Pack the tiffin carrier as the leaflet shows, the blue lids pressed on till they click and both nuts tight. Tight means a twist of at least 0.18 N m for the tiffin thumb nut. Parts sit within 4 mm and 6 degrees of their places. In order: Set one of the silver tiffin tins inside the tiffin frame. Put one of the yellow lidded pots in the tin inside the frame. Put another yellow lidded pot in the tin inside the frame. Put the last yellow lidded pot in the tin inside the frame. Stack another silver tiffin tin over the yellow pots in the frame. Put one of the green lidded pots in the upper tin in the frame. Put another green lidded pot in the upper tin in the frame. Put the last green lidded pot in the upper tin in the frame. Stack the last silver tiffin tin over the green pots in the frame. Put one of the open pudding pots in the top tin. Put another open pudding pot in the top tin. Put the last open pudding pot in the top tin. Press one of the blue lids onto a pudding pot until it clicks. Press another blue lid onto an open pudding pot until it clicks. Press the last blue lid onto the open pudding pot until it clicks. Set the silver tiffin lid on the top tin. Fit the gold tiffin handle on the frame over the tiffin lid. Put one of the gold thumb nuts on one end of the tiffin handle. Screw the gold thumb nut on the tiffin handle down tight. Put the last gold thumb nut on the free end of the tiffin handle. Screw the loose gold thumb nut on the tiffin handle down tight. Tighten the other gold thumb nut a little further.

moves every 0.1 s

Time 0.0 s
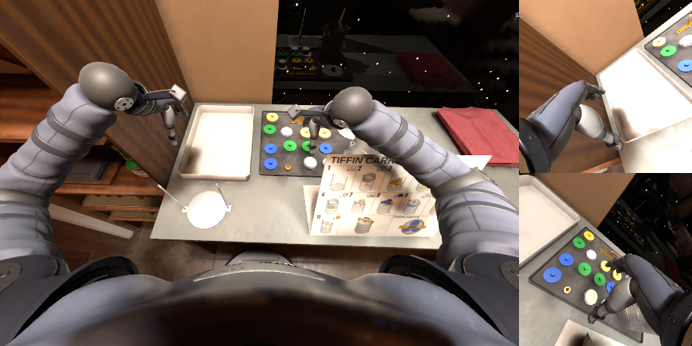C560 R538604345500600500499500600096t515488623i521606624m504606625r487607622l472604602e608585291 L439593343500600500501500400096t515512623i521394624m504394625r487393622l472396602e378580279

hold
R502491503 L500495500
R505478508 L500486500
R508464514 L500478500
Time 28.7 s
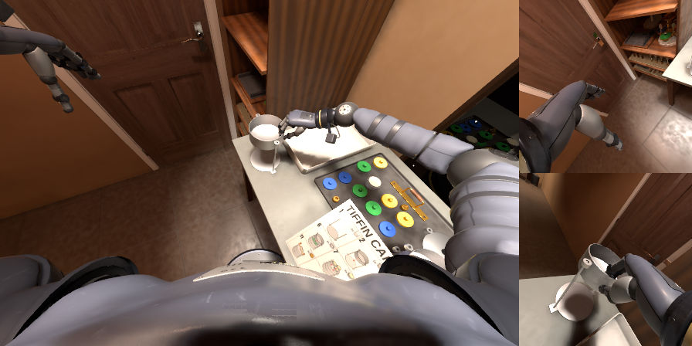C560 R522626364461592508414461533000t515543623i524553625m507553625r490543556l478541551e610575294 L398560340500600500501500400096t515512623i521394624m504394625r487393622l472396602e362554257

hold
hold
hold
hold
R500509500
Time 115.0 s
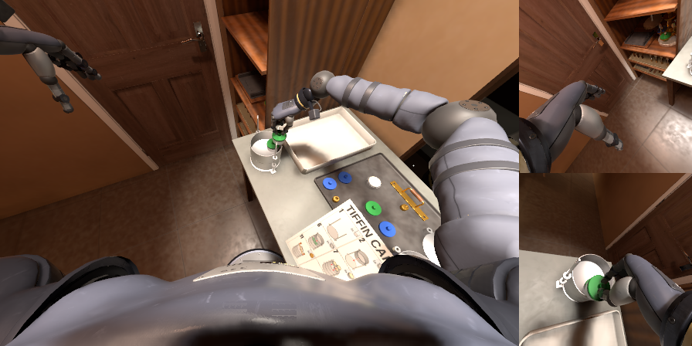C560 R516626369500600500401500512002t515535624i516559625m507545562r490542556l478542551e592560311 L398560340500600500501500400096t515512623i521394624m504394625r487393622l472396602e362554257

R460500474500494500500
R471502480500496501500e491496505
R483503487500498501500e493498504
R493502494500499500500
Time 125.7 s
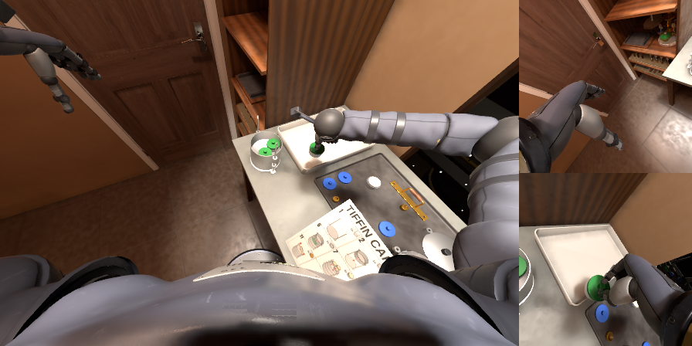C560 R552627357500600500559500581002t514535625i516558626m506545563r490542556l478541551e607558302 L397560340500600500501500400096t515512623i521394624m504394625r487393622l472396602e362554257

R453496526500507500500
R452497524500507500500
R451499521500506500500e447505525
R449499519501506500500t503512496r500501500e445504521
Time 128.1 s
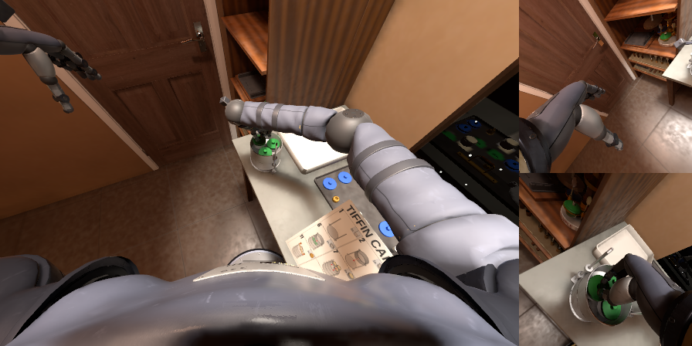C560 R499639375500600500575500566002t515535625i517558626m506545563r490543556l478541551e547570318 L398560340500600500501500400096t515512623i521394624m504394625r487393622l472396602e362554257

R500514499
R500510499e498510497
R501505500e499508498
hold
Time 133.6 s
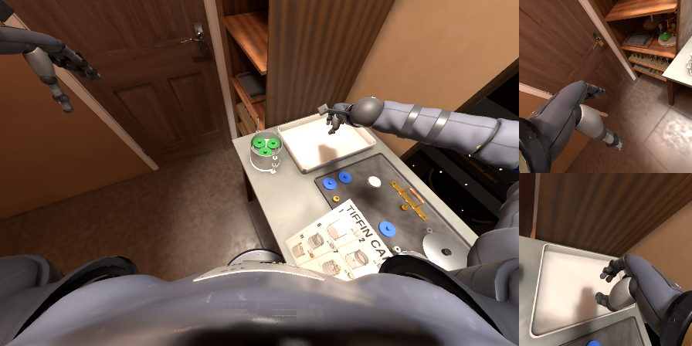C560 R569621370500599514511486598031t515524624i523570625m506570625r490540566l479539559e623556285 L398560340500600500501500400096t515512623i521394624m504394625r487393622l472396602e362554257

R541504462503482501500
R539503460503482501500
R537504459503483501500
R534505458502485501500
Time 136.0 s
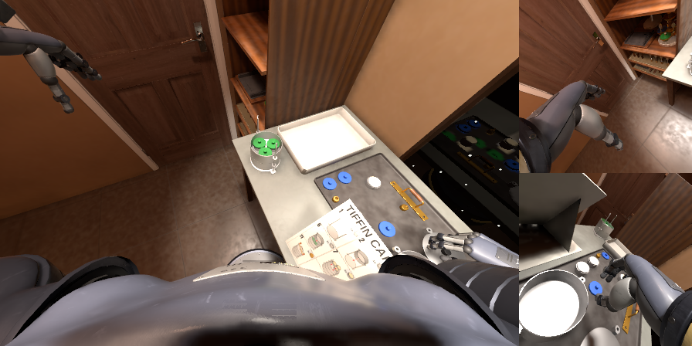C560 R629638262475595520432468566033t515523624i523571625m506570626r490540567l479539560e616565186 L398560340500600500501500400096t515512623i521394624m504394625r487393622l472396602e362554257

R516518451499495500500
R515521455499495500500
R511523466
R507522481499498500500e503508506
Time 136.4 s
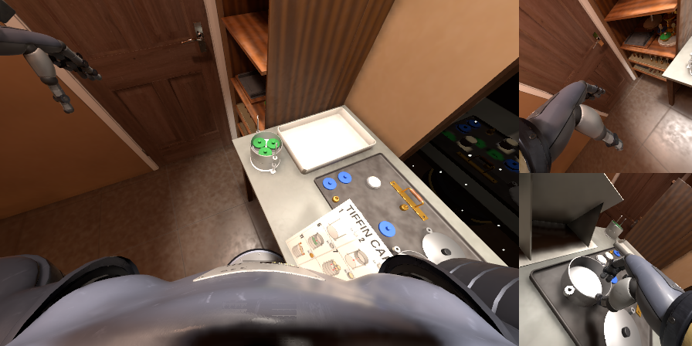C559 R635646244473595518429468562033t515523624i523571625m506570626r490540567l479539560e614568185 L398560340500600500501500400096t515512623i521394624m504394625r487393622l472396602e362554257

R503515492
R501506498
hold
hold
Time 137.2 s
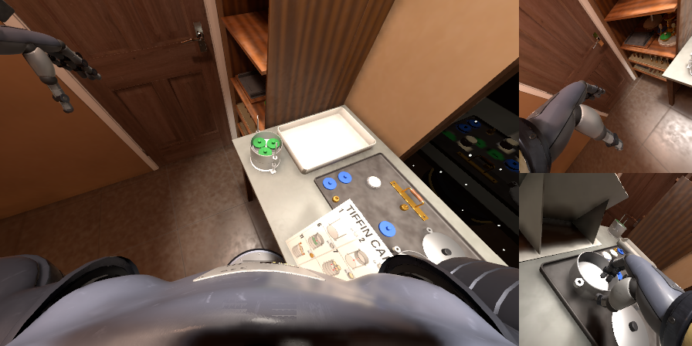C560 R636651241473595517428468562031t515524624i523570625m506569626r490540567l479539560e615570186 L398560340500600500501500400096t515512623i521394624m504394625r487393622l472396602e362554257

R500520501t500505500i500496500
R500518501t500504500i500496500m500495500
R500516500t500504500i500496500
R500514500t500504500i500496500m500496500
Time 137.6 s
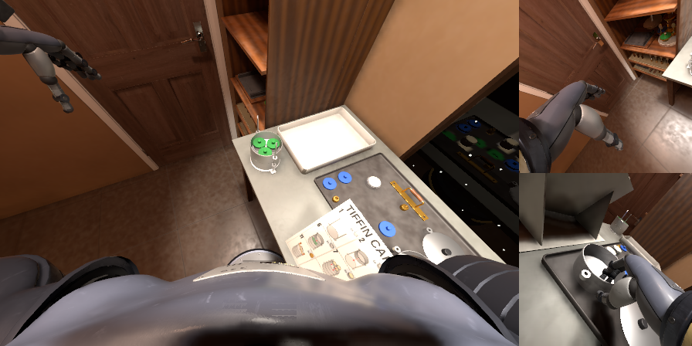C560 R635659242473595517428468562019t515530624i523564625m506562625r490540567l479539560e615576189 L397560340500600500501500400096t515512623i521394624m504394625r487393622l472396602e362554257

R500508500t500504500i500496500m500496500
Rt499504500i500496500m500496500
Rt499504500i500496500m500496500
Rt500504500i500496500m500495500
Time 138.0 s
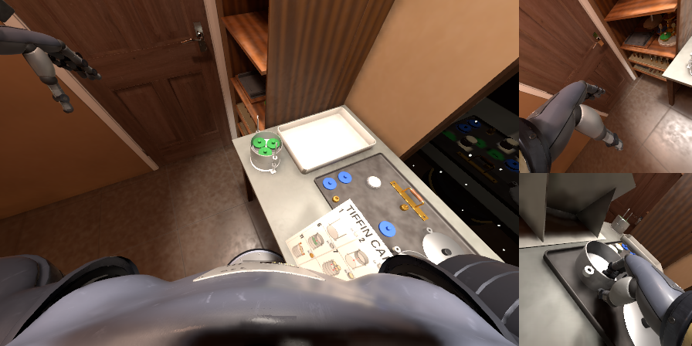C560 R635661242473595517428468562010t515534624i523560625m506558625r490540567l479539560e615577190 L397560340500600500501500400096t515512623i521394624m504394625r487393622l472396602e362554257

R500500500t500505500i500496500m500496500
Rt500505500i500496500m500498500
Rt500500499i500495500m500501500
Rt500499499i500495500
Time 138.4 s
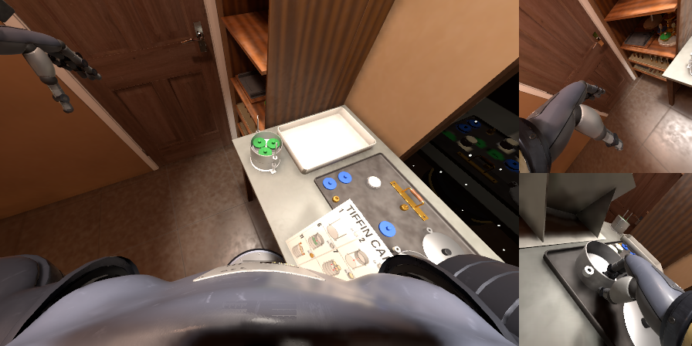C560 R635661242473595517428468562004t515537625i524555625m506556626r490540567l479539560e615577190 L398560340500600500501500400096t515512623i521394624m504394625r487393622l472396602e362554257

Rt500502499i500498500m500498499
Rt502518494i498494497m500491496r500500498l500500498
Rt504533486i497487493m499484492r500500497l501500497
Rt506541477i496482490m498480488
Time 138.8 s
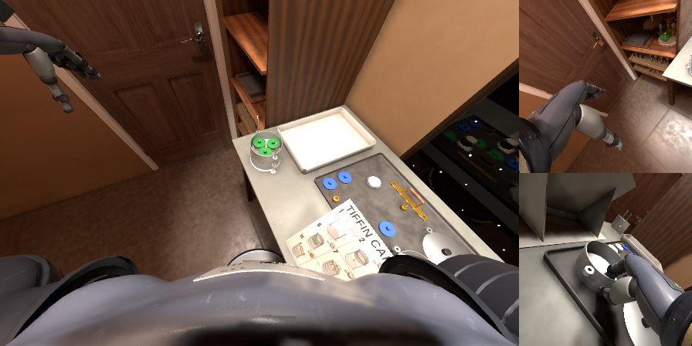C560 R635661242473595517428468562000t515540624i523552625m507555625r490540565l479539558e615577190 L397560340500600500501500400096t515512623i521394624m504394625r487393622l472396602e362554257

Rm498479488r500500497l501501497
Rt506537478i495481490m497479487r500500497
Rl501500498
Rr500500497l500500498
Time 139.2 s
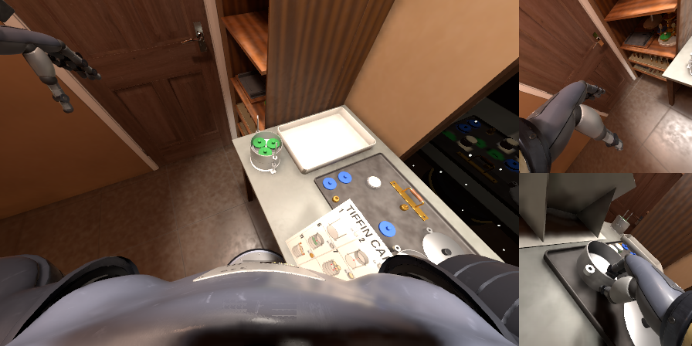C560 R635661242473595517428468562000t514542623i523553625m507555625r490540561l479540555e615577190 L397560340500600500501500400096t515512623i521394624m504394625r487393622l472396602e362554257

hold
R500498500m497479487r500500497l500500498
R500487500
R499474501t507536478r500501498l500501498e501481491
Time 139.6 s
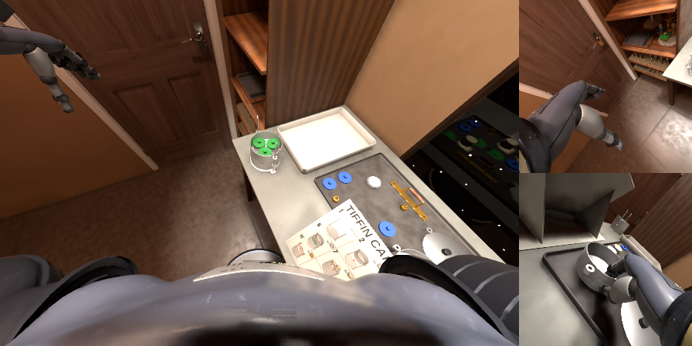C560 R635658242473595517428469562000t514542623i524553625m507555625r490540559l479540553e615576189 L397560340500600500501500400096t515512623i521394624m504394625r487393622l472396602e362554257

R497461507e501473488
R495453515e501472489
R493453526r500501499l500501499e503475494
R491457535
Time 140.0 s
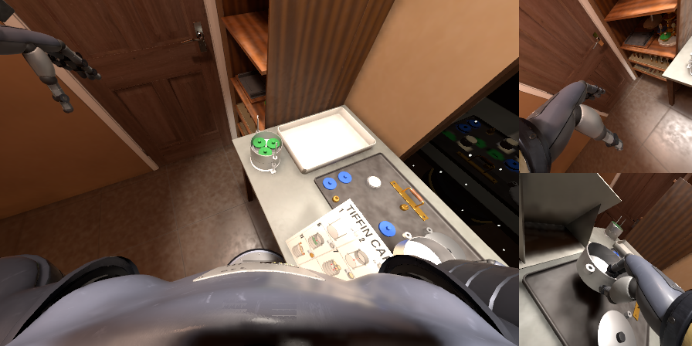C559 R633639250474595517428469562000t514542623i524553625m507555625r490541557l478541551e616564185 L398560340500600500501500400096t515512623i521394624m504394625r487393622l472396602e362554257

R489462542
R487467544r499501499
R486470546
R484472547
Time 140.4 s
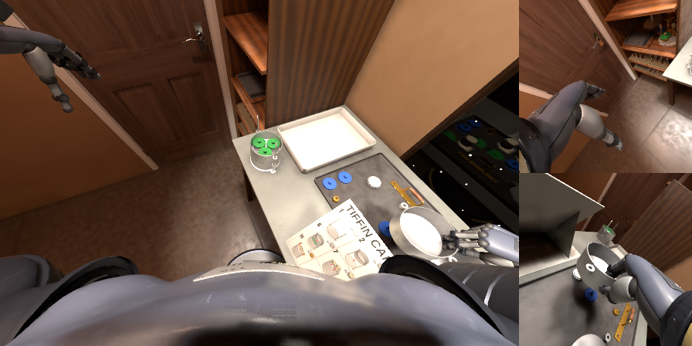C560 R628625269474595516428469562000t514542623i524553625m507555625r490542556l478541551e619559188 L397560340500600500501500400096t515512623i521394624m504394625r487393622l472396602e362554257

R483474548501499501500
R482476549
R481478549
R480479549
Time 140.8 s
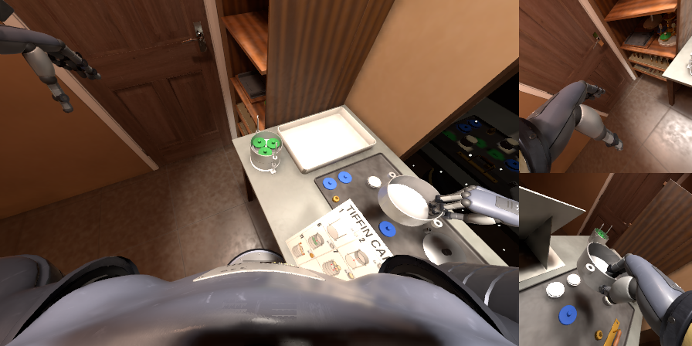C560 R621617287473595516427469561000t515542623i524553625m506555625r490542556l478541551e626557198 L397560340500600500501500400096t515512623i521394624m504394625r487393622l472396602e362554257

R479480548
R477481548
R475482548
R473483547501499500500
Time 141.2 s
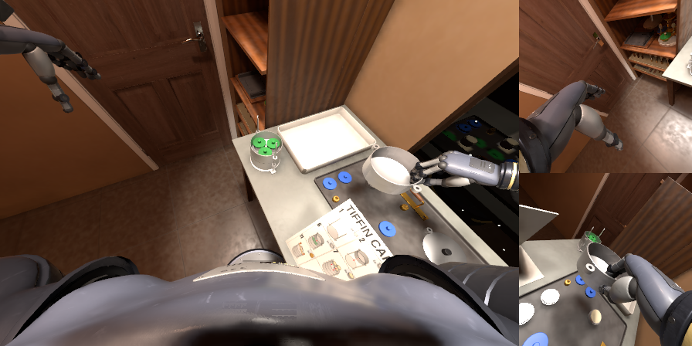C560 R609608311473595516427469561000t515542623i524553625m506555625r490542556l478541551e633554212 L397560340500600500501500400096t515512623i521394624m504394625r487393622l472396602e362554257

R472484546
R470485546
R468486545501500501500
R466487543
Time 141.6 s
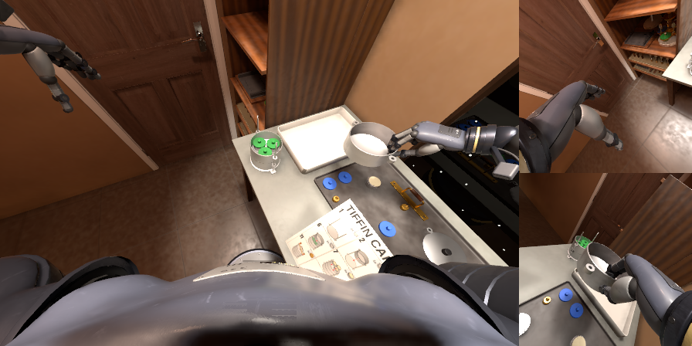C560 R596602330473595516426469560000t515542623i524553625m506555625r490542556l478541551e637551231 L397560340500600500501500400096t515512623i521394624m504394625r487393622l472396602e362554257

R464488541500499500500
R461488539
R459489537
R457491534501500501500
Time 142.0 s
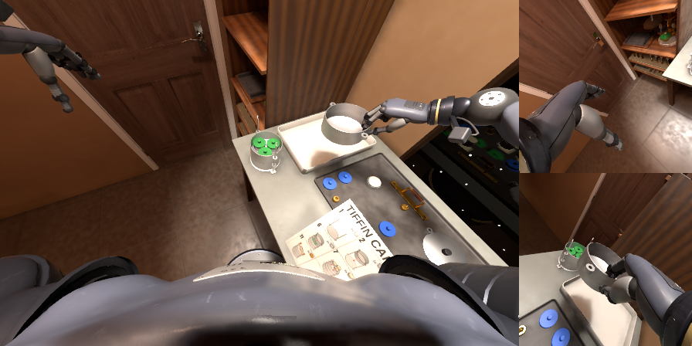C560 R582598345473595515426469559000t515542623i524553625m506555625r490542556l478541551e636548251 L397560340500600500501500400096t515512623i521394624m504394625r487393622l472396602e362554257

R454492531501499501500e490490542
R451493527e488488542
R449494523e486488540
R448496519501500500500e484489538
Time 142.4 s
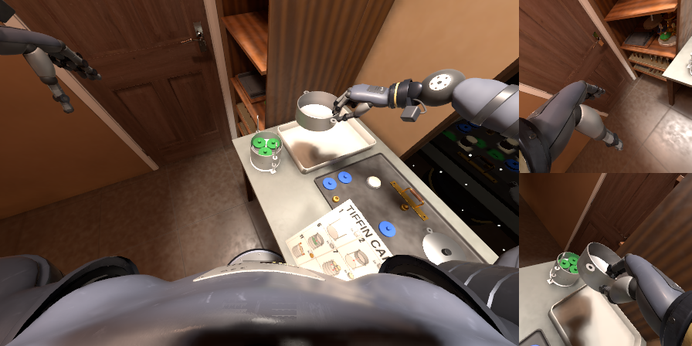C560 R558596358472595515425469558000t515542623i524553625m506555625r490542556l478541551e631544269 L398560340500600500501500400096t515512623i521394624m504394625r487393622l472396602e362554257

R446497515501499500500e481487538
R445499512e477486539
R445505507t508536479m498478486r500501499e475483536
R447511503e472483535
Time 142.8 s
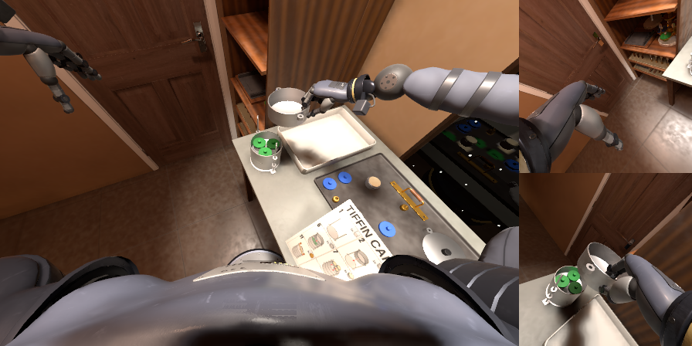C560 R537596362472595515424469558000t515542623i524554625m506555625r490542556l478541551e621538286 L397560340500600500501500400096t515512623i521394624m504394625r487393622l472396602e362554257

R453521499e470485533
R461528498e469484530
R477528498e474491523
R492522499e487499512
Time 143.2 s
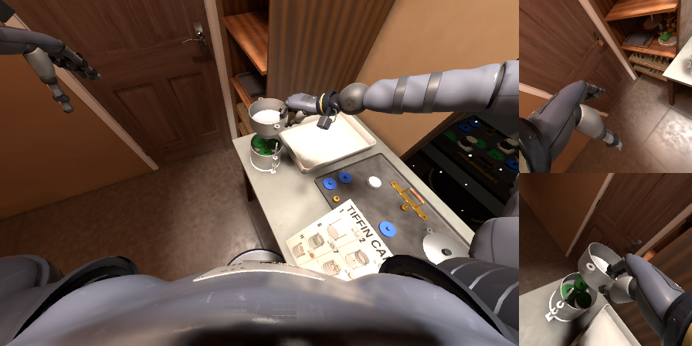C560 R521608362473595515424469557000t515542623i524554625m506555625r490543556l478541551e609532299 L398560340500600500501500400096t515512623i521394624m504394625r487393622l472396602e362554257

R500513499e495503505
Re498502502
Re500501500
Re500501500
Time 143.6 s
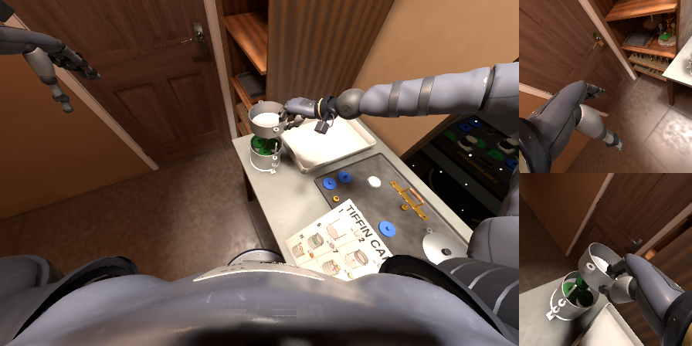C560 R521610362472595515424469558000t515542623i524554625m506555625r490543556l478541551e607532300 L397560340500600500501500400096t515512623i521394624m504394625r487393622l472396602e362554257

Re500501500
R500500500501499501500e500500500
Re500501500
Re500501500
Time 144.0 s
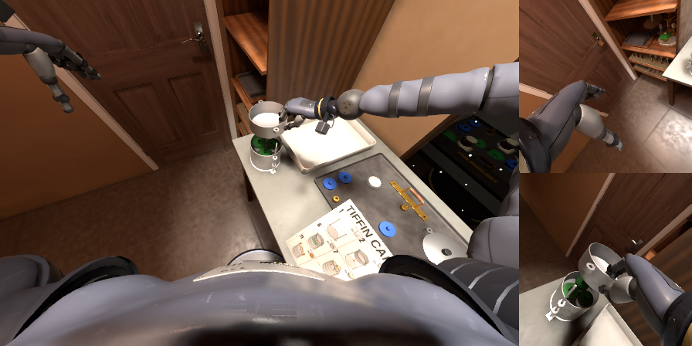C560 R521610362472595516424468557000t515542623i524554625m506555625r490543556l478541551e607532300 L398560340500600500501500400096t515512623i521394624m504394625r487393622l472396602e362554257

Re500501500
Re500500500
R500499499e502502499
Re502503499
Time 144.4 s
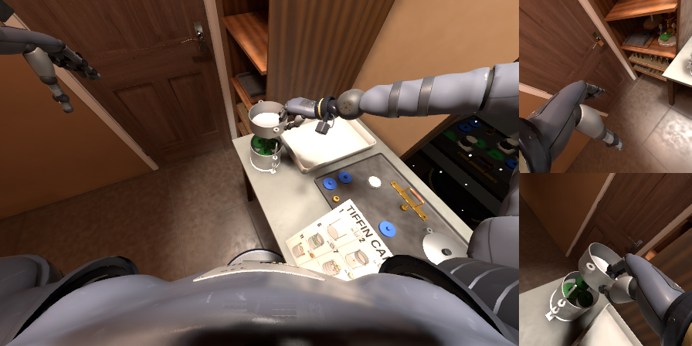C560 R521610362472595516424468557000t515542623i524554625m506555625r490543556l478541551e608532300 L398560340500600500501500400096t515512623i521394624m504394625r487393622l472396602e362554257

hold
hold
R499500499501496502500
R500503499502493503500
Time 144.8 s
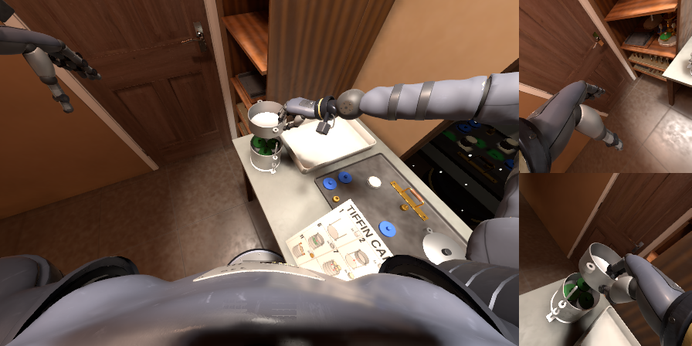C560 R520610362470594515422467554000t515542623i524554625m506555625r490543556l478541551e610537299 L398560340500600500501500400096t515512623i521394624m504394625r487393622l472396602e362554257

R505513500502493503500
R504521501502494503500
R502524500501496502500
R499521499t506536479m498479487
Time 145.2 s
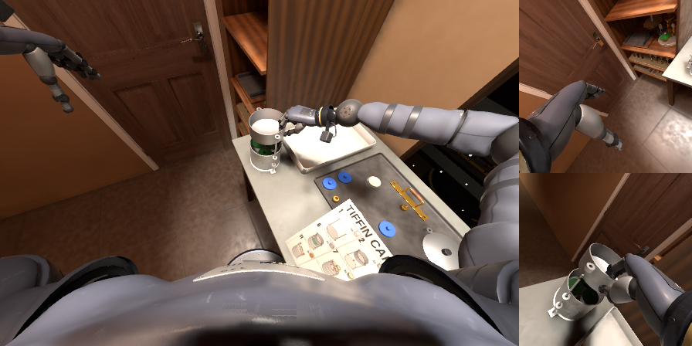C560 R521619362467593514419464547000t515542623i524554625m506555625r490543556l478541551e613556296 L397560340500600500501500400096t515512623i521394624m504394625r487393622l472396602e362554257

R498512499
hold
hold
hold
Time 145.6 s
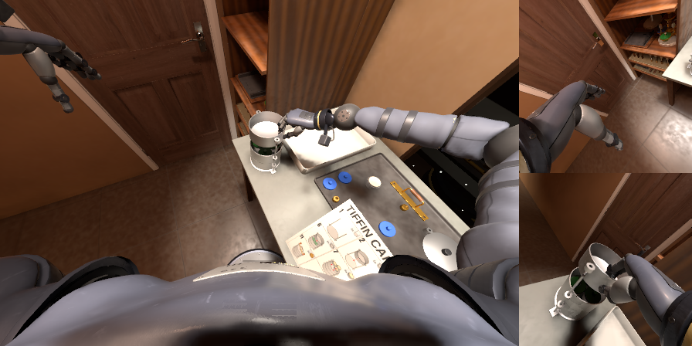C560 R521621362467593514419464547000t515542623i524554625m507554625r490543556l478541551e613559296 L398560340500600500501500400096t515512623i521394624m504394625r487393622l472396602e362554257

hold
hold
hold
R501502500501499500500
R501505500502499500500
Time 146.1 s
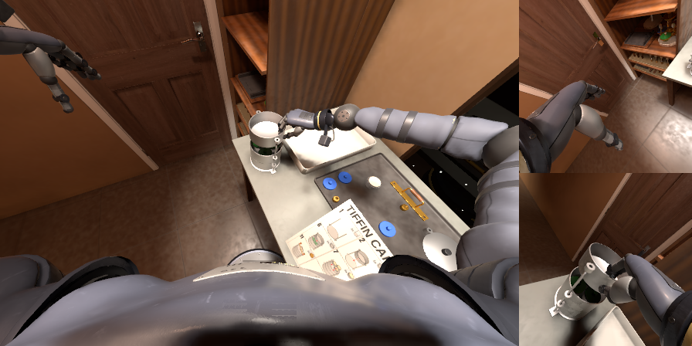C560 R521622362467593515419464546000t515542623i524554625m507554625r490543556l478541551e613559296 L398560340500600500501500400096t515512623i521394624m504394625r487393622l472396602e362554257

R501508499
R500508500
R500507500
R500507499
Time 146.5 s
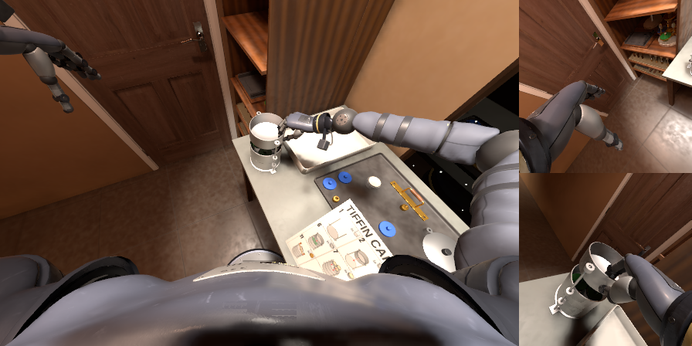C560 R521625362467593515419463546000t515542623i524554625m507554625r490543556l478541551e613562296 L398560340500600500501500400096t515512623i521394624m504394625r487393622l472396602e362554257

hold
hold
hold
hold
hold
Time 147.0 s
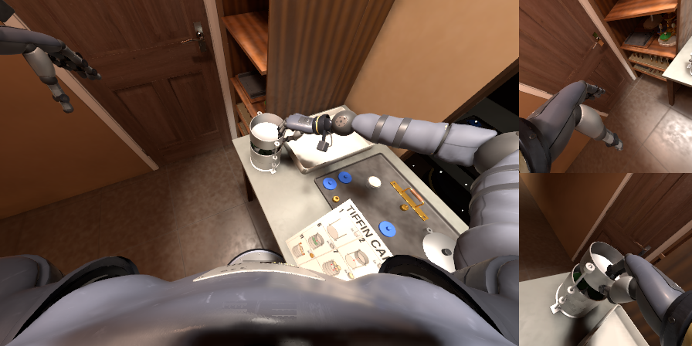C560 R521626362466593516419463546000t515542623i524554625m507554625r490543556l478541551e613563295 L398560340500600500501500400096t515512623i521394624m504394625r487393622l472396602e362554257

R501496500
R502492501
R501493501
R499496501
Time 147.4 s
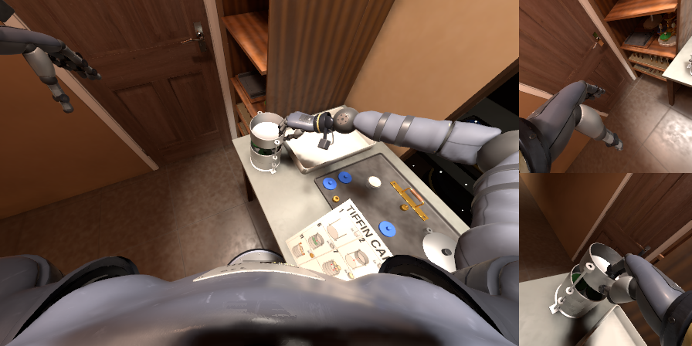C560 R522624362467593515419463546000t516542623i524554625m507554625r490543556l478541551e613562295 L397560340500600500501500400096t515512623i521394624m504394625r487393622l472396602e362554257

R498498501
R498499500
R499499498
hold
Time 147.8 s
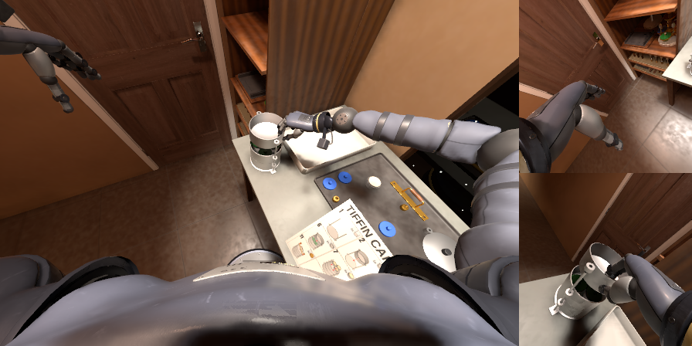C560 R521624362467593515419463546000t516542623i524554625m507554625r490543556l478541551e613562296 L397560340500600500501500400096t515512623i521394624m504394625r487393622l472396602e362554257

R501500498
R501500498
R502499499
R502499500
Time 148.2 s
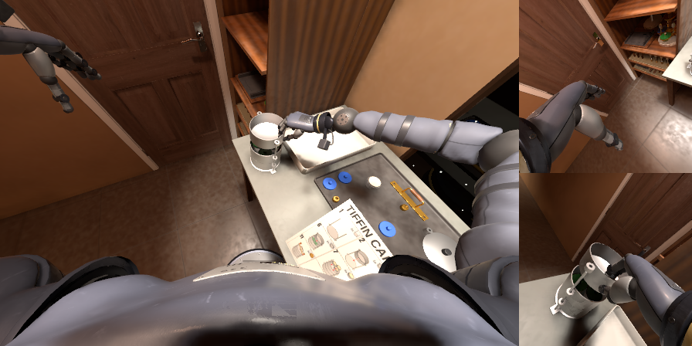C560 R521624362467593515419463546000t516542623i524554625m507554625r490543556l478541551e613562295 L398560340500600500501500400096t515512623i521394624m504394625r487393622l472396602e362554257

R502499501
R501500501
R500502501
R499503500
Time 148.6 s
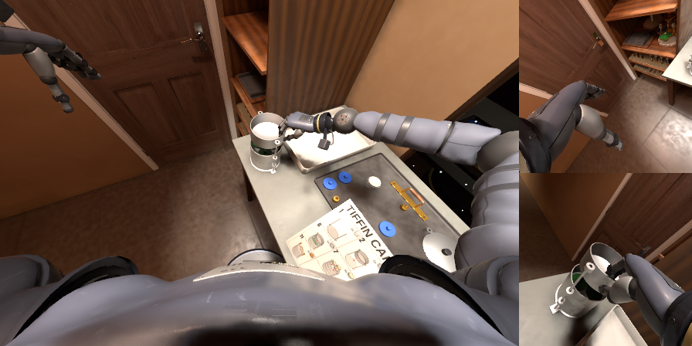C560 R522625362467593515419463546000t516542623i524554625m507554625r490543556l478541551e613562295 L398560340500600500501500400096t515512623i521394624m504394625r487393622l472396602e362554257

R499504500
R499504499
Rt505536479
hold
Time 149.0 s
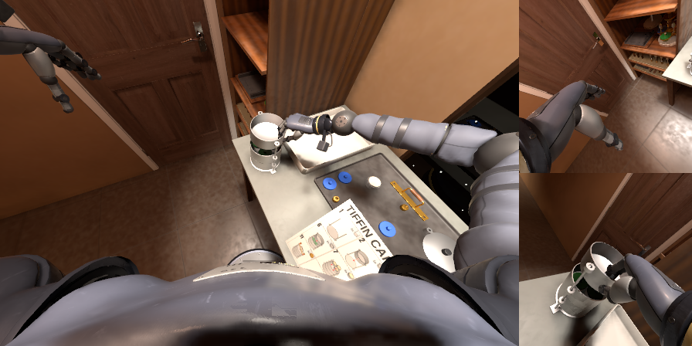C560 R521626362467593516419463546000t516542623i524554625m507554625r490543556l478541551e613564295 L398560340500600500501500400096t515512623i521394624m504394625r487393622l472396602e362554257

hold
R500500500
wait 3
R500492499
R500484499e502487501
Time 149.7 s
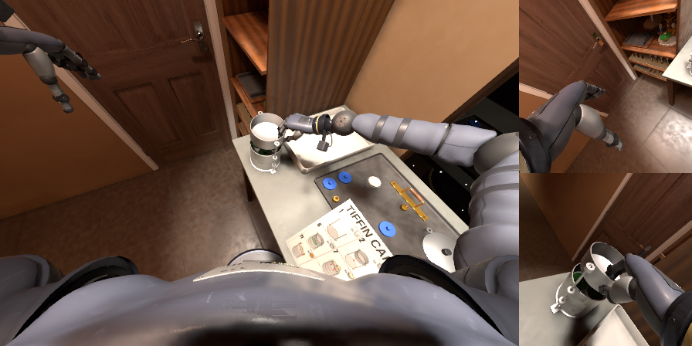C560 R521625362466593515419463546000t516542623i524554625m507554625r490543556l478541551e613563295 L397560340500600500501500400096t515512623i521394624m504394625r487393622l472396602e362554257

R500479500e502482502
R500478500
R500478500
R500479500
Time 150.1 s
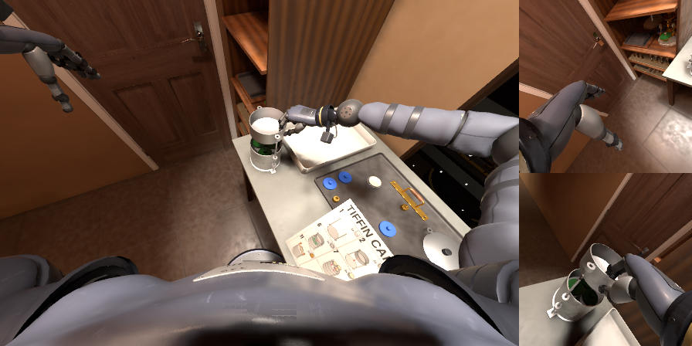C560 R521616362467593515419463546000t516542623i524554625m507554625r490543556l478541551e614556296 L398560340500600500501500400096t515512623i521394624m504394625r487393622l472396602e362554257

R500481500
R500483499
R500489499
hold
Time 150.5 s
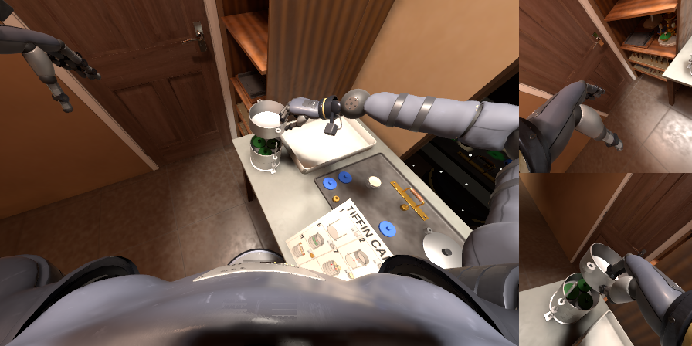C560 R521610362467593515419464546000t516542623i524554625m507554625r490543556l478541551e615552295 L397560340500600500501500400096t515512623i521394624m504394625r487393622l472396602e362554257

hold
hold
hold
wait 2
R500504500499497500500
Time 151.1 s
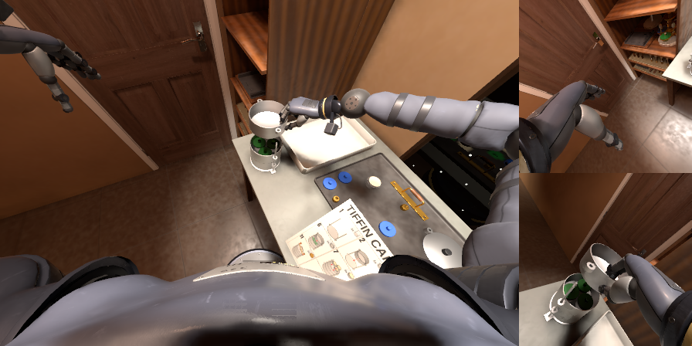C560 R521610362467593515419463546000t516542623i524554625m507554625r490543556l478541551e615552295 L398560340500600500501500400096t515512623i521394624m504394625r487393622l472396602e362554257

R500510501499495499500
R500519501t504536479i495480490
R500524500500499500500
R500523499
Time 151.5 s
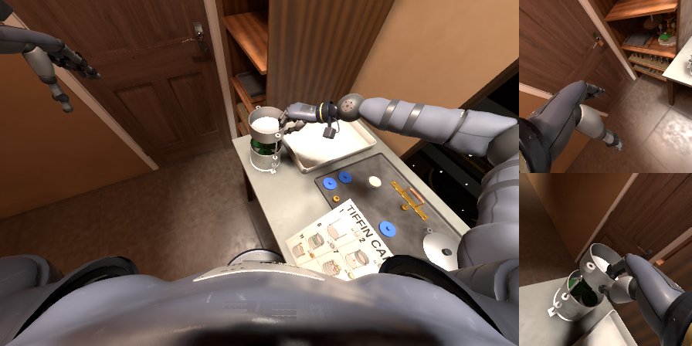C560 R521616362467594513416465542000t516542623i524554625m507554625r490543556l478541551e613559296 L398560340500600500501500400096t515512623i521394624m504394625r487393622l472396602e362554257

R500517500e497509501
R500512499
R500510499
R500509499
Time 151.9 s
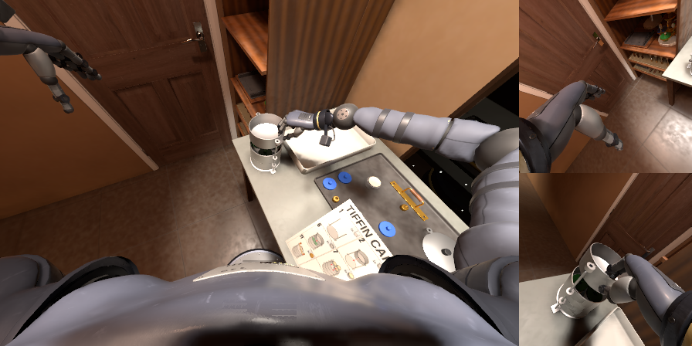C560 R521624362467594512416465542000t515542623i524554625m507554625r490543556l478541551e612562296 L398560340500600500501500400096t515512623i521394624m504394625r487393622l472396602e362554257

R500508500
R500504500
hold
hold
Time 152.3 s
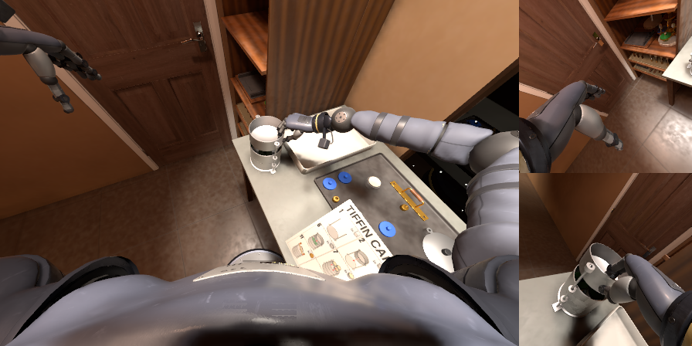C560 R521627362467594512416465542000t515542623i524554625m507554625r490543556l478541551e612564296 L397560340500600500501500400096t515512623i521394624m504394625r487393622l472396602e362554257

hold
hold
R500507500
R500514500
R500516499
